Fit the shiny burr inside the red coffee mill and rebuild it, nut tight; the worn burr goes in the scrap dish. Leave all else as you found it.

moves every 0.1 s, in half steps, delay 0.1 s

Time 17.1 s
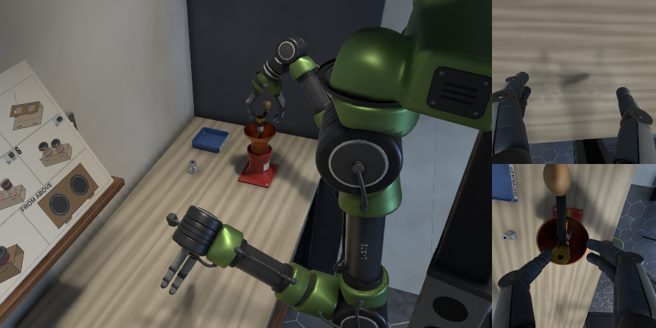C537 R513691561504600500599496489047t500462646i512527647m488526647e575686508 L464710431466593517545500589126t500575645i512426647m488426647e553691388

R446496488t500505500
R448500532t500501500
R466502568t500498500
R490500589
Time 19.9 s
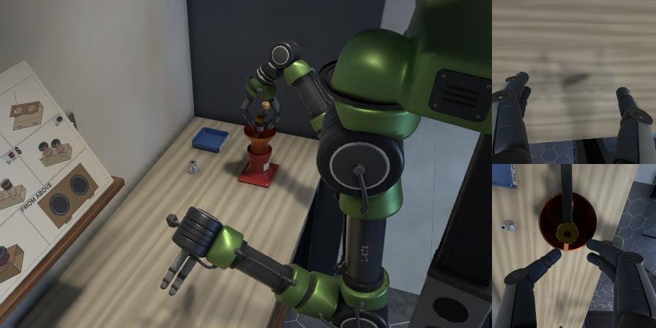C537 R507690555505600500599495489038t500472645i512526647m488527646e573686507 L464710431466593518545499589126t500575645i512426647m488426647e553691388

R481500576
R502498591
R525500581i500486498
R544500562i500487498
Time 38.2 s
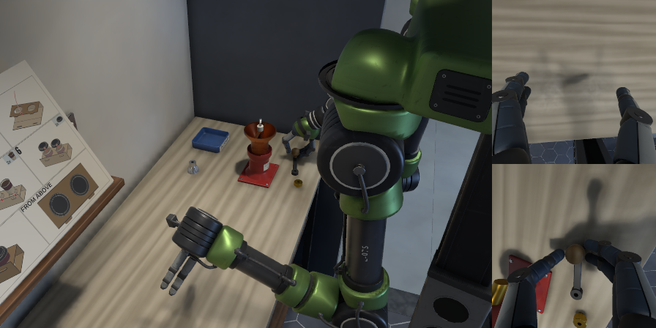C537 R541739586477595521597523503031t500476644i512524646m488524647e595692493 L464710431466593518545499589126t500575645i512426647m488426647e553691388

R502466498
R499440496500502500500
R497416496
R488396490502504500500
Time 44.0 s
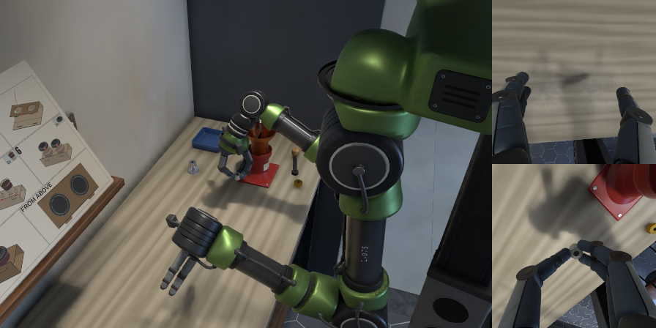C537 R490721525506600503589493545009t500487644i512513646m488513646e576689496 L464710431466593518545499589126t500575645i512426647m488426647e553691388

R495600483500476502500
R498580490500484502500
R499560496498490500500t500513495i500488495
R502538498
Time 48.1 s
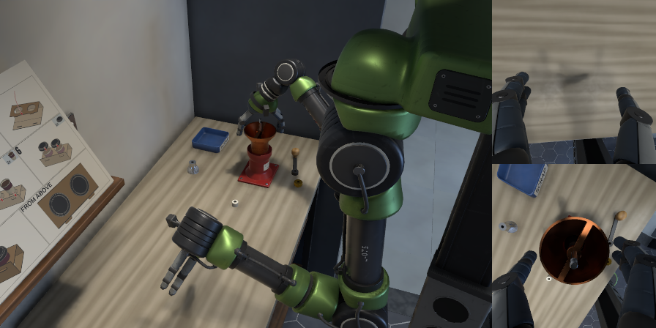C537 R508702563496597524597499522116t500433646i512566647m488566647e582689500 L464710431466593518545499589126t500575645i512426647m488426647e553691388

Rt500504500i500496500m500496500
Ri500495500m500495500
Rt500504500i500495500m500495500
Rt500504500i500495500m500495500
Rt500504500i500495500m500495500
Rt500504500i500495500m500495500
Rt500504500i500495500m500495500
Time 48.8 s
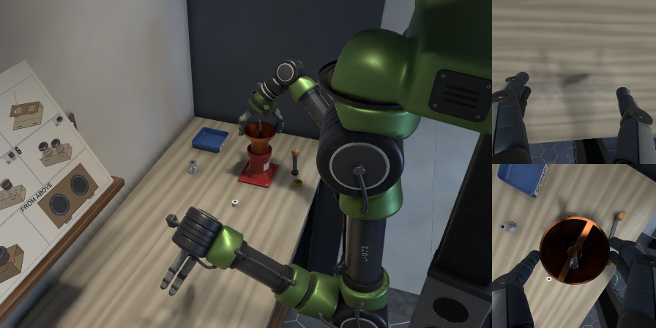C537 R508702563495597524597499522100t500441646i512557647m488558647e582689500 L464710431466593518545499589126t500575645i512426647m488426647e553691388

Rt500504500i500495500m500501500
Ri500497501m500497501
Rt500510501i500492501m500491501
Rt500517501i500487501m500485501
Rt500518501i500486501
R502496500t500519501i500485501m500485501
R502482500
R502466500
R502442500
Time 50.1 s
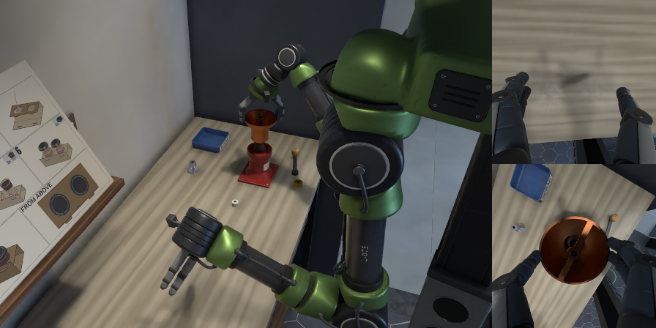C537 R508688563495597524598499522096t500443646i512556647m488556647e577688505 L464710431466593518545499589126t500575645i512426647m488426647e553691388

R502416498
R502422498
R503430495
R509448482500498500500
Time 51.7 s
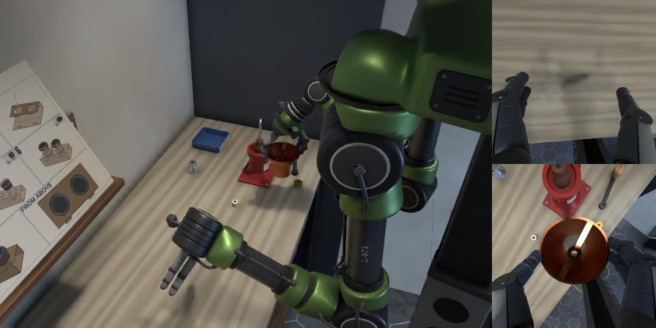C537 R525703529492597523593499536096t500443646i512556647m488556647e604692480 L464710431466593518545499589126t500575645i512426647m488426647e553691388

R514608475
R508590487500494500500
R505572493
R504548497
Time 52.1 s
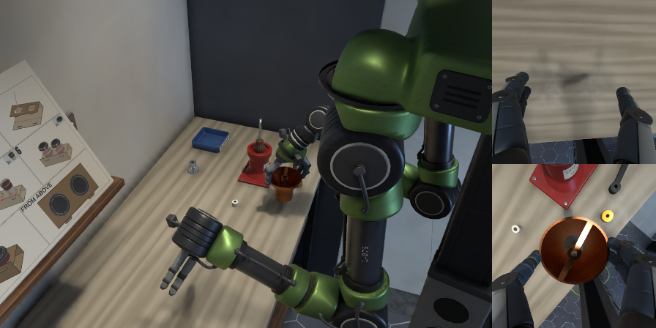C537 R527721525492597523592499540096t500443646i512556647m488556647e615689472 L464710431466593518545499589126t500575645i512426647m488426647e553691388

R504530497
R502514498
hold
hold
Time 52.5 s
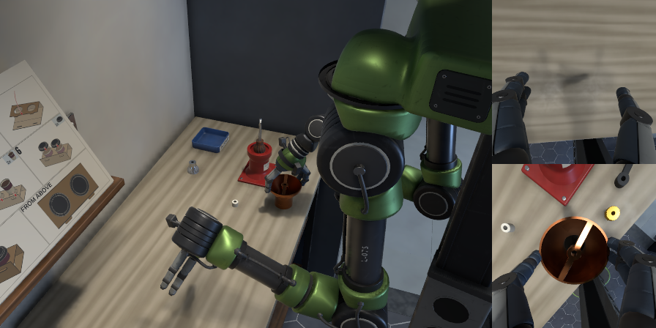C537 R527727525491597523592499540096t500443646i512556647m488556647e617689471 L464710431466593518545499589126t500575645i512426647m488426647e553691388

hold
R502500500t500509501i500492501m500492501
Rt500499500i500500501m500500501
Rt500498500i500501500m500501500
Rt500498500i500503500m500503500
R502492500t500497500i500504500m500504500
R502482500t500492500i500508500m500508500
R500474500
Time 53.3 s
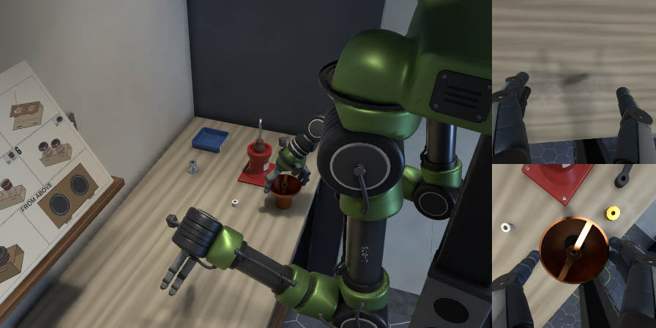C537 R527726525491597523592499540104t500439646i512560647m488560647e617689471 L464710431466593518545499589126t500575645i512426647m488426647e553691388

R500470500
R502472498t500499500
R502476498
R502486498
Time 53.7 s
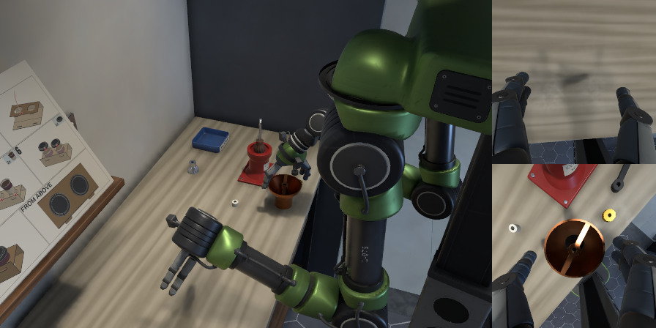C537 R527721525491597523592499540116t500433645i512565647m488566647e616689471 L464710431466593518545499589126t500575645i512426647m488426647e553691388

hold
hold
hold
R502486502498500502500t500504500i500497500m500497500
R501470504499500504500t500512500i500489500m500489500
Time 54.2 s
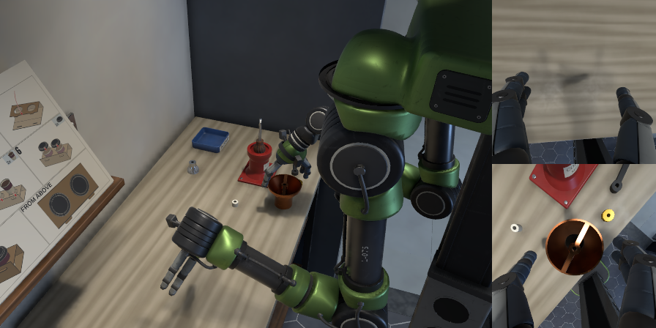C537 R527720525491597523592499540116t500433645i512565647m488566647e616689472 L464710431466593518545499589126t500575645i512426647m488426647e553691388

R497448509497500509500t500512500
R493432517496500513500t500511500i500490500m500490500
R483416537495502521500t500512500i500489500m500490500
R474410557494502525500t500512500i500489500m500489500
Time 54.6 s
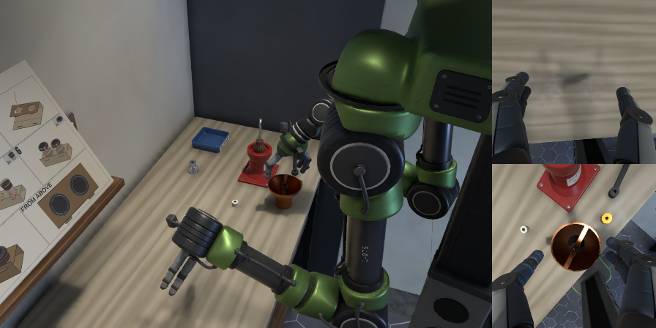C537 R526713526487597521592504540093t500445646i512554647m488555647e614690472 L464710431466593518545499589126t500575645i512426647m488426647e553691388

R463412577495504521500t500512500i500489500m500489500
R457420590496506511500t500512500i500489500m500489500
R448434597501508496500t500512500i500489500m500489500
R445448602507510483500t500512500i500488500m500488500
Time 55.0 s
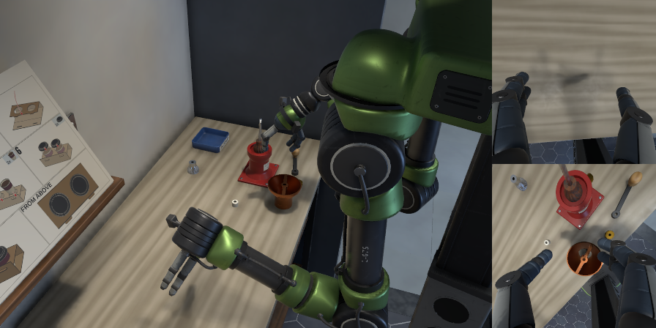C537 R520698538476595519591516538065t500460646i512541647m488542647e601692481 L464710431466593518545499589126t500575645i512426647m488426647e553691388

R446464595512510474500t500505500i500488500m500488500
R453480586514510472500t500505500i500494500m500494500
R462498567511508478500t500504500i500495500m500494500
R473516549508506487500t500506499i500497499m500496499
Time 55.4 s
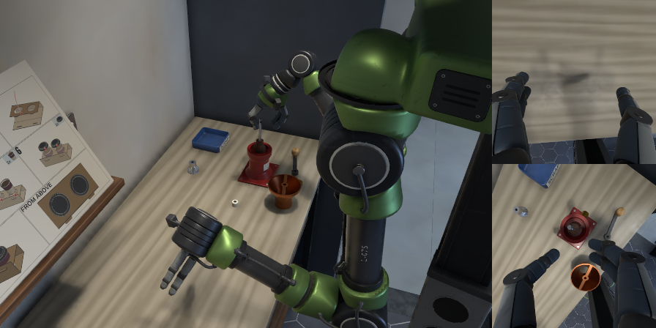C537 R511691556489596524594502533043t500470646i512529647m488530647e583690499 L464710431466593518545499589126t500575645i512426647m488426647e553691388

R486536526t500501499i500498499m500498499
R496552511m500499500
R502562502t500499500
R502566500
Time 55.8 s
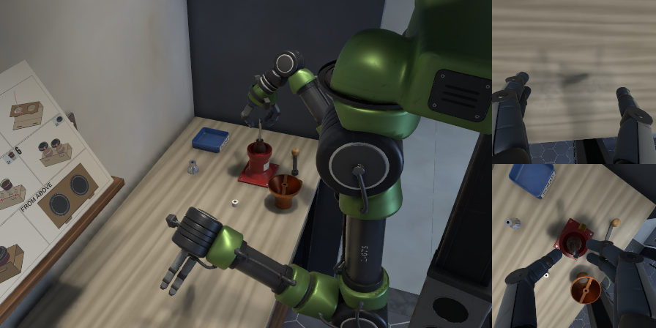C537 R508696563496596527595495530036t500473645i512526646m488526646e579689502 L464710431466593518545499589126t500575645i512426647m488426647e553691388

R502564500
R502560500
R502550498
R502534498
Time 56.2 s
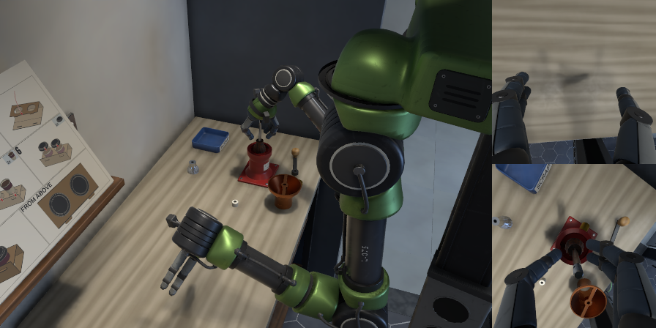C537 R508708563496596528595495530037t500473645i512526646m488526647e583690498 L464710431466593518545499589126t500575645i512426647m488426647e553691388

R502518498
hold
hold
hold
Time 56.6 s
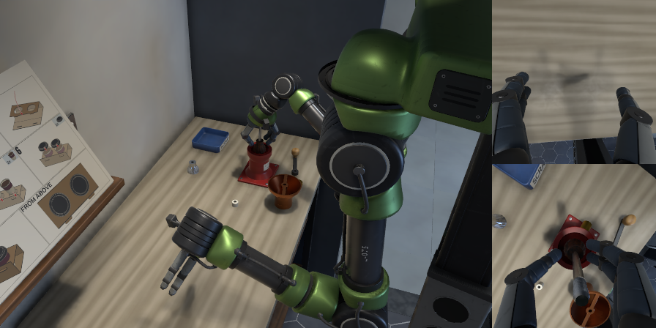C537 R508712563496596528595495530037t500473645i512526646m488526647e585690497 L464710431466593518545499589126t500575645i512426647m488426647e553691388

Rt500503500i500497500m500495499
Rt500504500i500496500m500494499
Rm500494500
Rt500504500i500496500m500496500
Rt500504500i500496500m500496500
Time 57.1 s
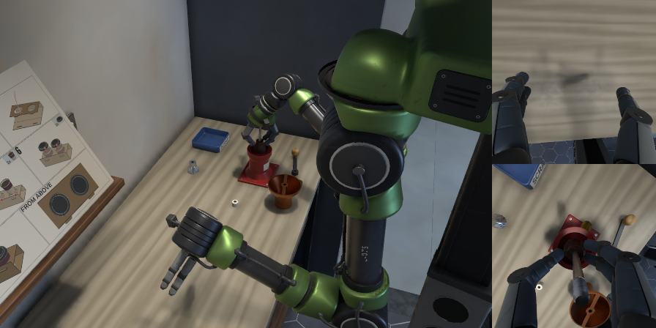C537 R508712563496596528595496530028t500476645i512523646m488521647e585690497 L464710431466593518545499589126t500575645i512426647m488426647e553691388

Rt500504500i500496500m500495500
Rt500504500i500496500m500495500
Rt500504500i500496500m500495500
Rt500504500i500496500m500501500
Rt500499500i500496500
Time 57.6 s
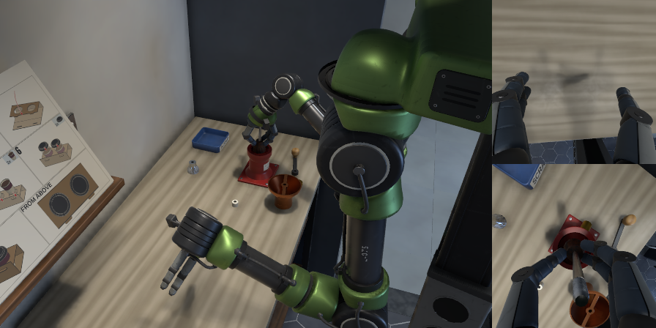C537 R508712563496596528595496530019t500481645i512517646m488516647e585690497 L464710431466593518545499589126t500575645i512426647m488426647e553691388

Rt500501500i500501500m500498499
Rt500507498i500496499m500492498
Rt500512496i500492497m500489497
Rt500510496m500491497
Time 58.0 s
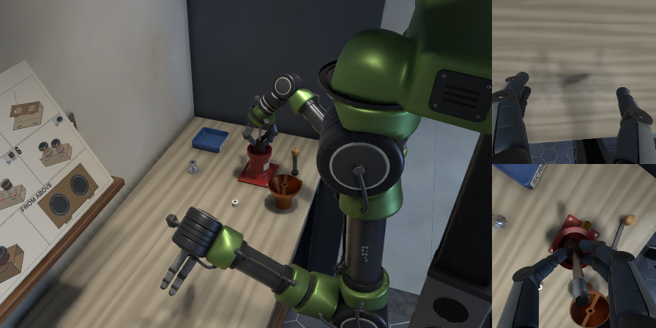C537 R508712563496596528595496530017t500482645i512516646m488516647e585690497 L464710431466593518545499589126t500575645i512426647m488426647e553691388

Rt500511496i500492497m500490497
R502484500
R502468500
R502446500
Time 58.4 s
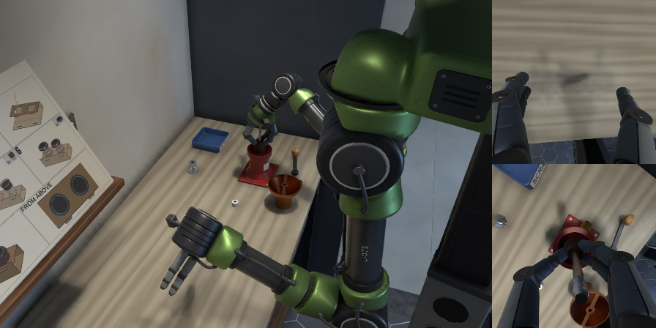C537 R508711563496596528595495530015t500483645i512515646m488516647e585690497 L464710431466593518545499589126t500575645i512426647m488426647e553691388

R502430498
R502420498t500512495i500491497m500488496
R502418498t500514494i500490496m500487495
R502418500t500515493i500489495m500486494
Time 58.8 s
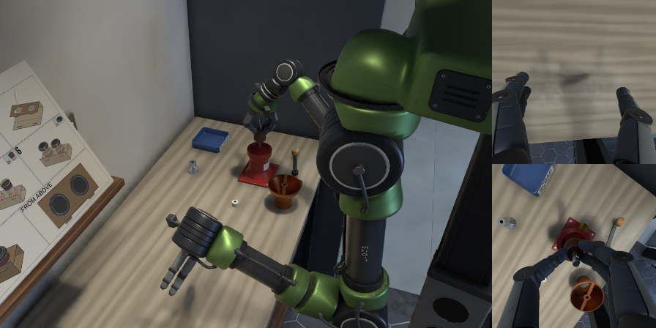C537 R508700563496596528595496531015t500484645i512515646m488516647e581689500 L464710431466593518545499589126t500575645i512426647m488426647e553691388

R500418500
R500418500t500514494i500489496
R500422500
R493436507
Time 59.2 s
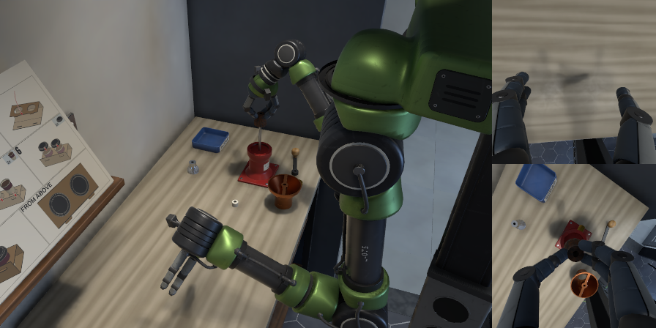C537 R508686563496596528595496530014t500484644i512515646m488516646e576687506 L464710431466593518545499589126t500575645i512426647m488426647e553691388

R482450517
R463470536500500502500
R446486555
R430506572503500504500
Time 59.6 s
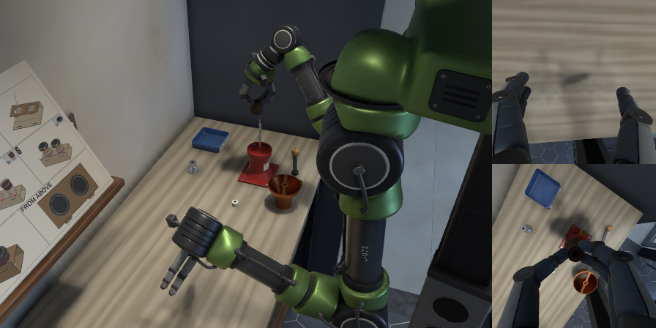C537 R504678567495596528595496530014t500484644i512515646m488515646e569683512 L464710431466593518545499589126t500575645i512426647m488426647e553691388

R422520581505500505500
R416534584505502507500
R418544584505502507500
R420556581505502507500
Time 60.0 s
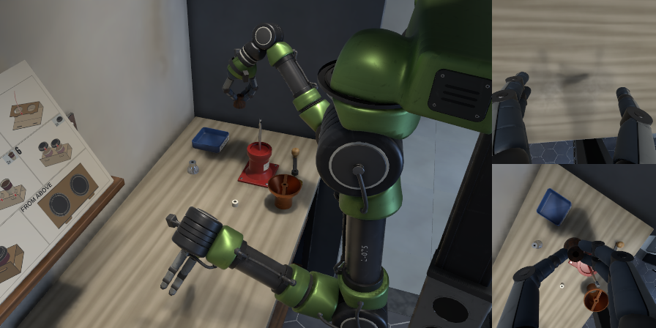C537 R490682581493595529595498530014t500484644i512515646m488515646e562678520 L464710431466593518545499589126t500575645i512426647m488426647e553691388

R423564579505500509500
R429574574505500509500
R432582569505500509500
R439592560505502509500
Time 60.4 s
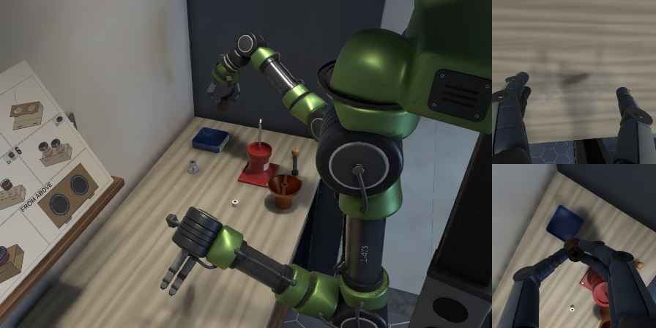C537 R476694596489594531596501529014t500484644i512515646m488515646e557672525 L464710431466593518545499589126t500575645i512426647m488426647e553691388

R447600553
R460600541505502507500
R470596531
R483586519503500506500
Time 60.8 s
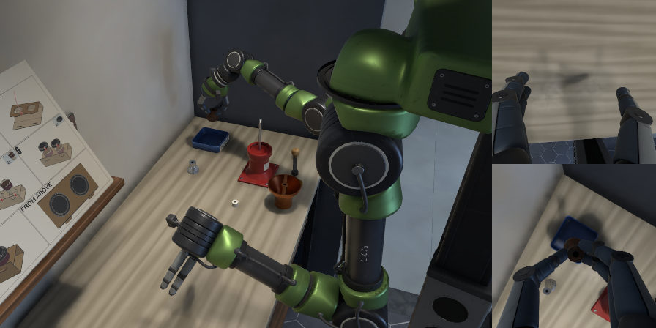C537 R467711605486593533596504528014t500484644i512515646m488515646e553667530 L464710431466593518545499589126t500575645i512426647m488426647e553691388

R491570509
R498552502503500504500
R500534500
R502518500
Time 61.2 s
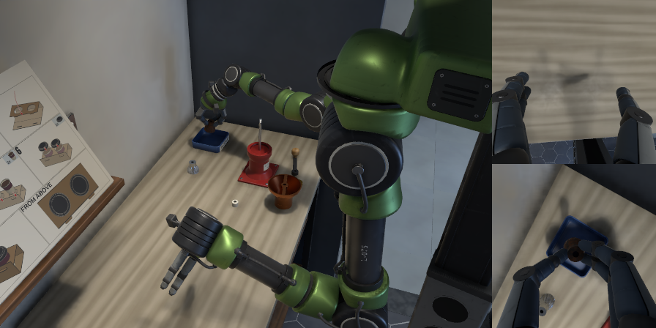C537 R465723607485593534596506528014t500484644i512515646m488515646e551665532 L464710431466593518545499589126t500575645i512426647m488426647e553691388

hold
hold
hold
R503514495
R505530493
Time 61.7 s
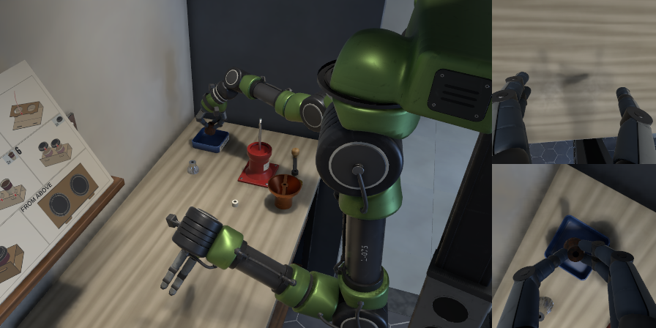C537 R465725607484592535596506528014t500484644i512515646m488515646e551665532 L464710431466593518545499589126t500575645i512426647m488426647e553691388

R505544493
R503546495
R501538496
R502524498
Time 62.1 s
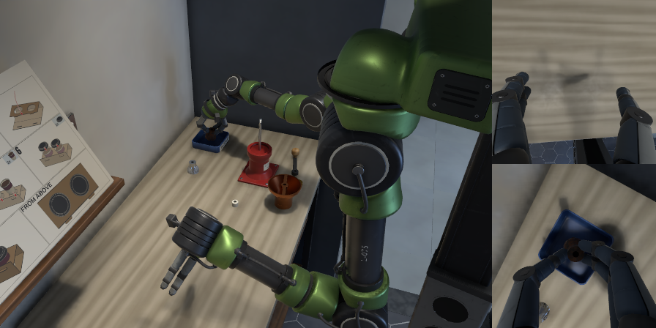C537 R465732607484592535596506528014t500484644i512515646m488515646e551665532 L464710431466593518545499589126t500575645i512426647m488426647e553691388

R502510498
hold
R502498498
hold
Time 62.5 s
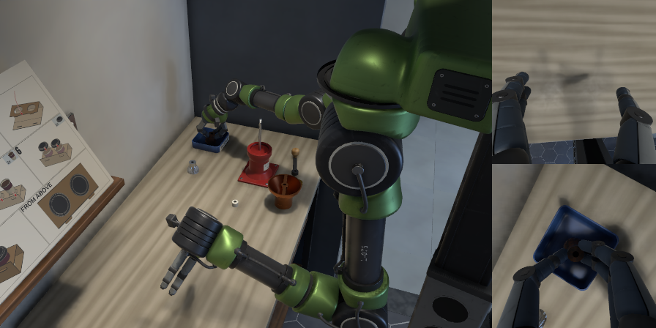C537 R465735607484592535596506528014t500484644i512515646m488515646e550664532 L464710431466593518545499589126t500575645i512426647m488426647e553691388

hold
R502498498t500507498i500494498m500492498
R502500498t500501500i500499500m500499500
Rt500499500i500502500m500501500
R502496498t500498500i500503500m500503500
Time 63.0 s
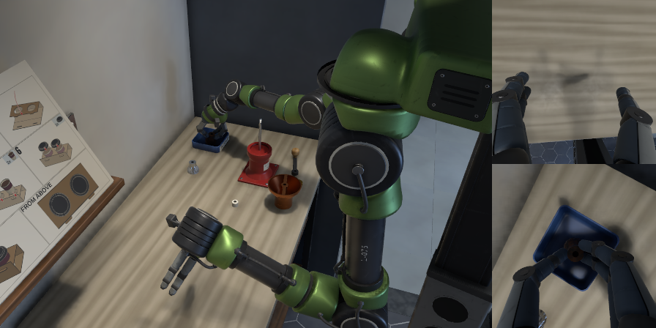C537 R465736607484592535596506528016t500483645i512515646m488516647e550664533 L464710431466593518545499589126t500575645i512426647m488426647e553691388

R504482497t500497500i500504500m500504500
R504468497t500492500i500509500m500509500
R501452496t500488500i500512500m500511500
R500444490498500502500
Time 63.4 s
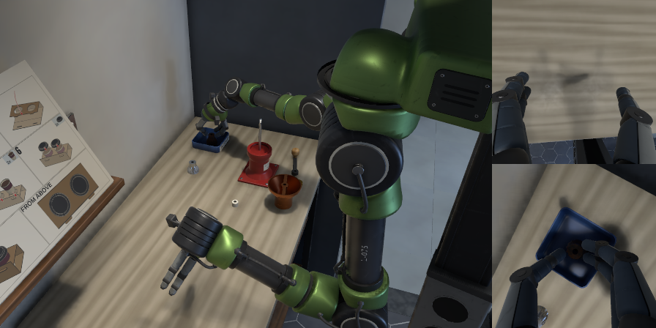C537 R465732607484592535596506528028t500477645i512522646m488523647e551665532 L464710431466593518545499589126t500575645i512426647m488426647e553691388

R493446471493502509500
R486454448488504516500
R478466424481506523500
R473476407478508528500
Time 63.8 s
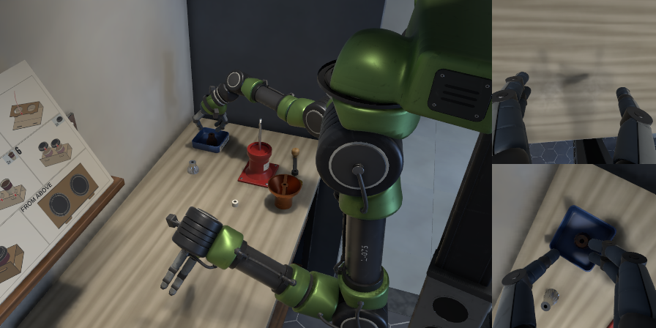C537 R463724601479593531596513526043t500469645i512530646m488529647e553668529 L464710431466593518545499589126t500575645i512426647m488426647e553691388

R470488399481510521500
R470496397483512511500
R470500410485512492500
R474504425480512479500
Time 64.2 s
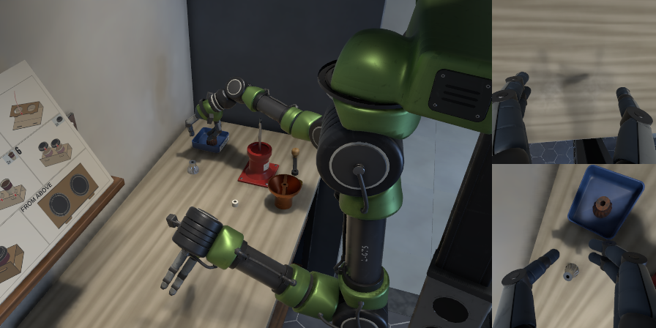C537 R458722584470593522595526518044t500469645i512530646m488529647e557675520 L464710431466593518545499589126t500575645i512426647m488426647e553691388

R477506441477512469500
R480510448476510465500
R480514450476508463500
R482518452478508463500
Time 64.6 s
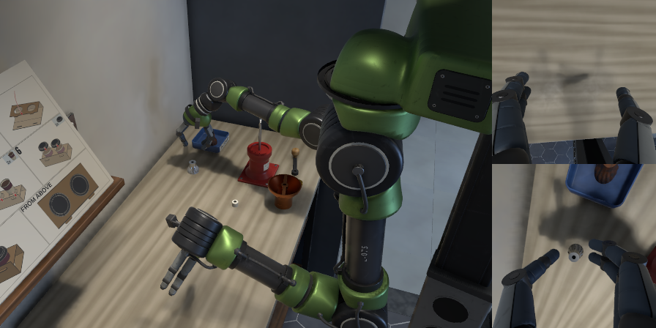C537 R454724573489599510599510509044t500469645i512530646m488529647e550671519 L464710431466593518545499589126t500575645i512426647m488426647e553691388

R488522461483506470500
R493524471489504481500
R500518484
R501508492498502498500
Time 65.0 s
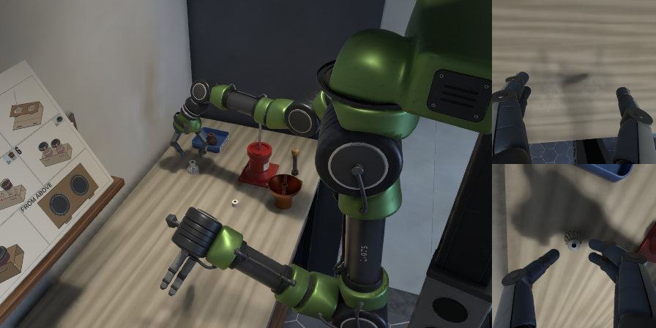C537 R451728567505600501600495506044t500469645i512530646m488529647e539662521 L464710431466593518545499589126t500575645i512426647m488426647e553691388

hold
hold
hold
R502516500t500503500i500496500m500495499
R502530500t500504500m500494499
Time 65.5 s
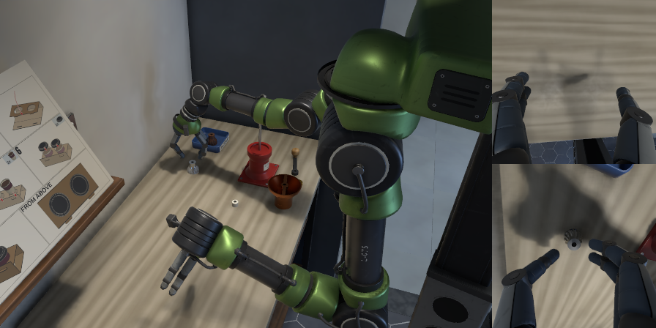C537 R451729566506600500600494505044t500469645i512530646m488529647e539662521 L464710431466593518545499589126t500575645i512426647m488426647e553691388

R502538500i500496501m500495500
R502534500502500500500t500504500i500496500m500496500
R502526500t500504500i500495500m500496500
R502518498t500504501i500495500m500495500
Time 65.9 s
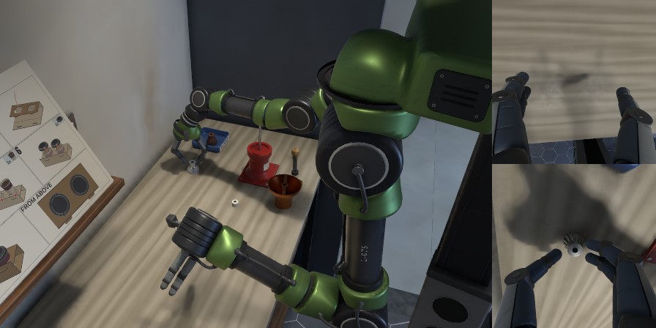C537 R451735566506600500600494505035t500473645i512526647m488524646e538660522 L464710431466593518545499589126t500575645i512426647m488426647e553691388

R502508498500500500500t500504500i500495500m500495500
Rt500504500i500495500m500496500
Rt500505500i500495500m500495500
Rt500504500i500495500m500495500
